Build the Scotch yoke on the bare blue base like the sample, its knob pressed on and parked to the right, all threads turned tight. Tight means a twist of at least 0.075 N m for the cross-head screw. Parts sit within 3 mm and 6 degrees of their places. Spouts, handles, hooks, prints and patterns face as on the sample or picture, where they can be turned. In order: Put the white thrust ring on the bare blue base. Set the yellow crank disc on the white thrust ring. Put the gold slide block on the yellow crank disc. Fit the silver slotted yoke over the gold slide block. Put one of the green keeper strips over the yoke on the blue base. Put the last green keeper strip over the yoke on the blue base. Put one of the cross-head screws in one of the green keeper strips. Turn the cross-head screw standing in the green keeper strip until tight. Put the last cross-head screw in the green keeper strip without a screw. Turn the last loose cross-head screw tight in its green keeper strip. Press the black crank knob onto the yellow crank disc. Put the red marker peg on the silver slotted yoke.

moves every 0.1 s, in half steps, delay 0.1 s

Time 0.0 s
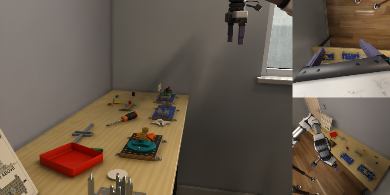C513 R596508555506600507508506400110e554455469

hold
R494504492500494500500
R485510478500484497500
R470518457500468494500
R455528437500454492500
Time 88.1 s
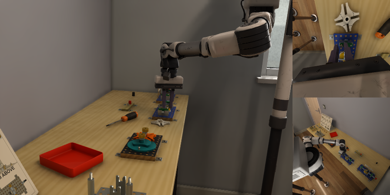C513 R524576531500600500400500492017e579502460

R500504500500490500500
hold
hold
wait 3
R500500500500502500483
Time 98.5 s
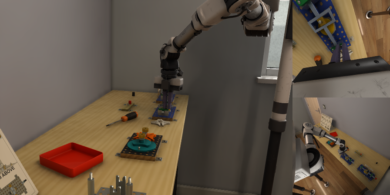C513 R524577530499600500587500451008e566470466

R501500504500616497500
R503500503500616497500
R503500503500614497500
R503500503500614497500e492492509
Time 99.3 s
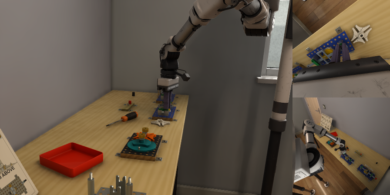C513 R524577531499600500445500417008e563464469

hold
hold
R501498501500498500510
R501498501500496500507
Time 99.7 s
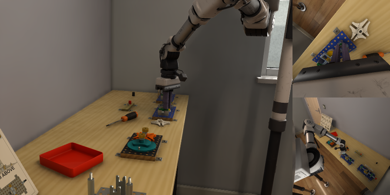C513 R524577531500600500435500424008e563463470

R501498501500494500500
R501500499500494500500
R501502499500494500500
R500500500500488500500
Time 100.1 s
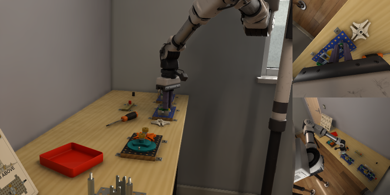C513 R524577531500600500438500422015e563463470

R500500500500452500500
R500500500500412500500
R500500500500390500500e506518491
R500500500500386500500
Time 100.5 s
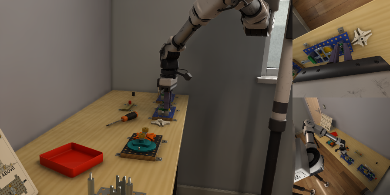C513 R524577531500600500476500403015e564464469

R500500500501384501500
R500500500501384501500
R500500500500384500500
R500500500500386500500e506520491
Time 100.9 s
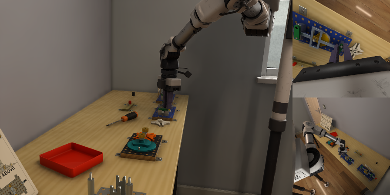C513 R524577531500600500547500412015e565468467

R500500500499386501500
R500500500499386501500
R500500500500384500500
R500500500501384501500
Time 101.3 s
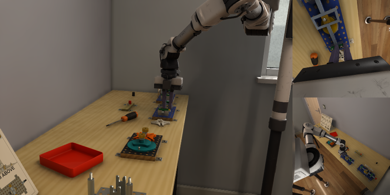C513 R524577531500600500599500485015e566471466

R500500500500386503500e513524487
R500500500499386501500
R500502500500384500500
R500502500501384501500
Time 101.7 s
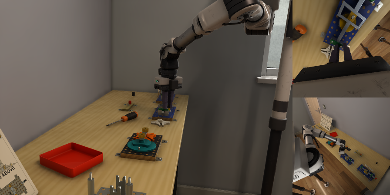C513 R524577531500600500584500554015e568476464

R500500500500386503500
R500500500499386501500
R500500500500386500500
R500500500501384501500
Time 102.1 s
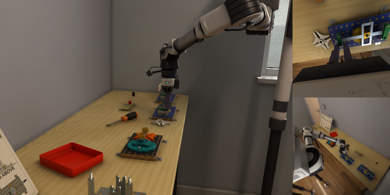C513 R524577531500600500506500600015e570481462

R500500500501384501500
R500500500500386500500
R500500500500386500500
R500500500499384501500e514538494
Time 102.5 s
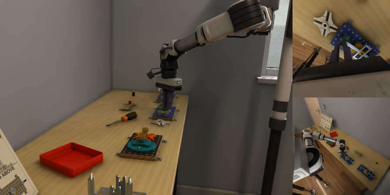C513 R524577531500600500431500572015e572486461

R500500500499384501500
R500500500500394500500
R500500500500432500500
R500500500500472500500
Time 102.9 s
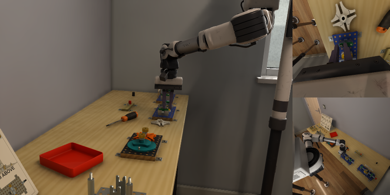C513 R524577531500600500400500503015e575494460

hold
hold
R500500500500504500485
R500500500500506500500
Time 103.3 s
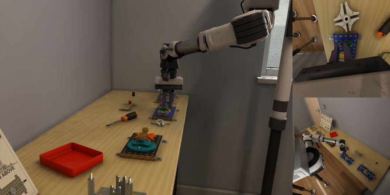C513 R524577531500600500400500497015e576495460

R500500500500506500500
R500502500500504500500
R503502500500504500500
R501500501500512500500
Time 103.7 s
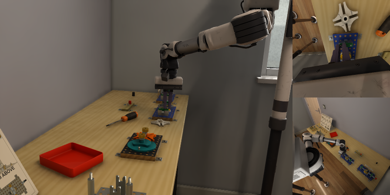C513 R524577531500600500400500501008e575495460

R501500501500550500500
R501500501500590500500
R500500500499610499500
R500500500499614499500
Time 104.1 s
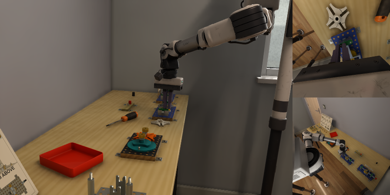C513 R524577531500600500410500543008e574491460

R500500500499614499500
R500500500500616497500e489474506
R500500500500616497500
R499500501500614500500
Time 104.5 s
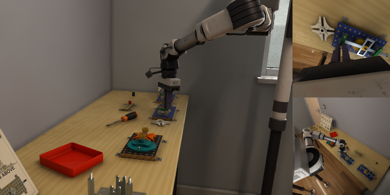C513 R524577531500600500471500596008e572484461

R499500501500614500500
R499500501500616500500
R500500503500616500500
R500500503499616499500
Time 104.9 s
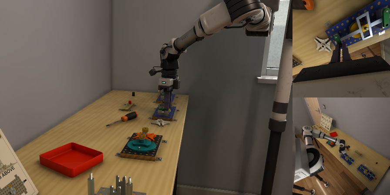C513 R524577530500600500551500586008e570479463

R500500503499616499500
R499500504501614499500e492482506
R499500504501614499500
R501500504500616497500
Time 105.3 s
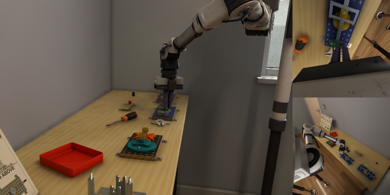C513 R524577530500600500598501521008e568474464

R501500504500616497500e492486509
R501500504500616497500
R501500504500614497500
R501500504500614497500
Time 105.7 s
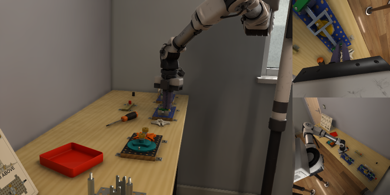C513 R524577530499600500581500441008e566470466

R501500504500616497500
R503500503500616497500
R503500503500616497500e493490507
R503500503500614497500
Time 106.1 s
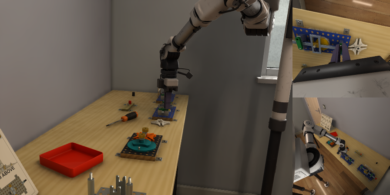C513 R524577530499600500512500401008e564466468

R503500503499614499500
R503500503499608499500
R503500503499570499500
hold
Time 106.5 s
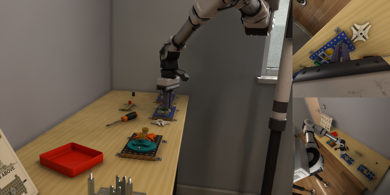C513 R524577531499600500439500421008e563464470

hold
hold
R501498501499498499510
R501498501500496500507
R501498501500494500500
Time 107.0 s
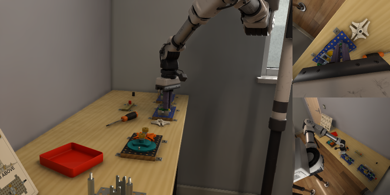C513 R524577531500600500435500424008e563463470

R501498501500494500500
R501498501500494500500
R500500500500488500500
R500502500500450500500
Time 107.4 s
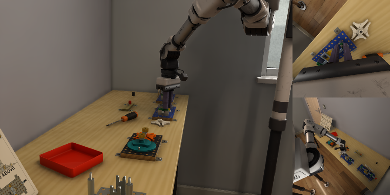C513 R524577531500600500438500422015e563463470

R500502500500410500500
R500500500500390500500e508518489
R501500499500386500500
R500500500501384501500
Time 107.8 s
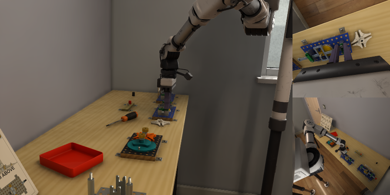C513 R524577531500600500486500401015e563465469

R500500500501384501500
R500500500500386500500
R500500500500386500500
R500500500499384501500e510520487
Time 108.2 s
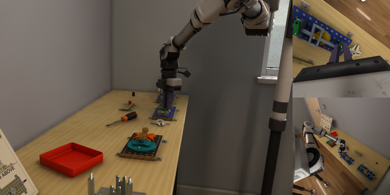C513 R524577531500600500564500423015e565468467

R500500500499384501500
R500500500501386501500
R500502500501386501500
R500500500499386501500
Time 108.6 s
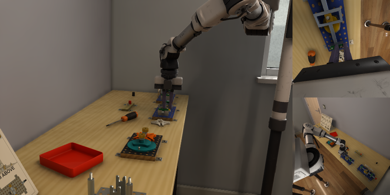C513 R524577531500600500600500495015e567473465

R500500500499384501500
R500500500501384501500
R501500499501386501500
R500500500500386500500
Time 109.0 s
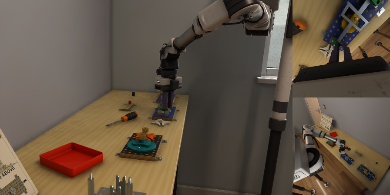C513 R524577531500600500571500571015e568476463

R499500501500386500500e510532493
R500500500499384501500
R501500499499384501500
R500500500501386501500
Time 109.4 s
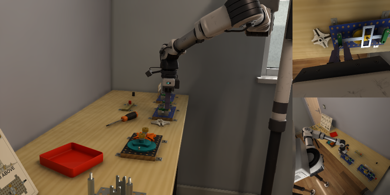C513 R524577531500600500496500600015e571482462

R500502500501386501500
R500500500500384500500
R500500500500384500500
R500500500499386501500e513538496
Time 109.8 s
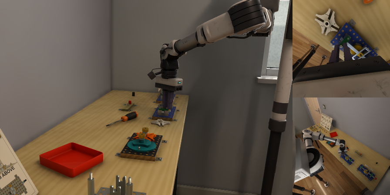C513 R524577531500600500424500564015e573488460

R500500500499394501500
R500500500500432500500
R500502500500472500500
hold
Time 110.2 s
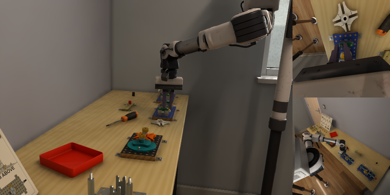C513 R524577531500600500400500503015e575494460

hold
R500500500500504500485
hold
R500500500500504500500
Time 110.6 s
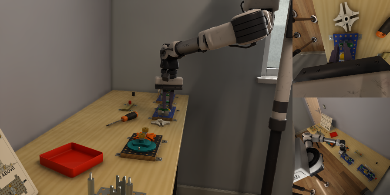C513 R524577531500600500400500498015e575494460

R500500500500506500500
R503500500500506500500
R503502500500512500500
R503502500501548499500
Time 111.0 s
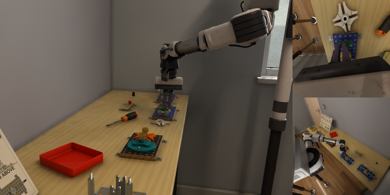C513 R524577531500600500400500502008e575494460

R500502500500590497500
R500502500499612499500
R500502500499616499500
R500502500499614499500
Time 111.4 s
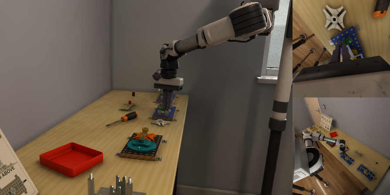C513 R524577531500600500415500553008e573489460

R500502500499614499500
R500500500499616499500e489474506
R499500501500616497500
R499500501500616497500
